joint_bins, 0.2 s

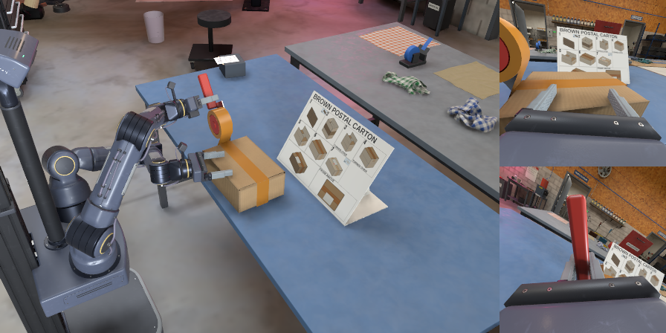R joints -36 46 13 84 51 -61 -100, 628 110 234, 100 3 0, 2 -81 59, 22. L joints 7 102 89 107 -5 -89 -113, 552 -122 115, 97 -23 -4, -23 -97 0, 100. Torso joints 335. Base. Camera -16 -1264 1083, 40 68 -61, 87 -50 1

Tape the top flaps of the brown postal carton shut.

129 126 129 129 128 129 131 0 128 128 128 128 128 128 128 232 128 128 128 128
